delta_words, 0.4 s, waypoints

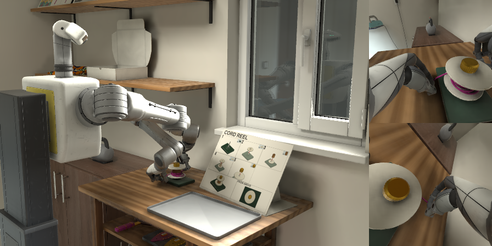R 4 642 2082, 27 96 4, -64 14 76, 0, tips 19 47 123, 21 58 125, 7 48 68, -11 47 60. L -110 658 1948, 28 86 43, 81 3 -59, 0, tips 19 -45 123, 19 -56 124, 7 -47 71, -11 -45 62. Base. Camera 673, 0 19 98, 100 1 0

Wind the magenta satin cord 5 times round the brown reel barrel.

R right 5 down 6 near 2 cw 1 tipleft 2t502513494i502487493m500500500r500500500 L left 2 up 2 near 13 tipnear 1 cw 3 tipleft 1t502487494i503514492m500499497r500498498 B500500500
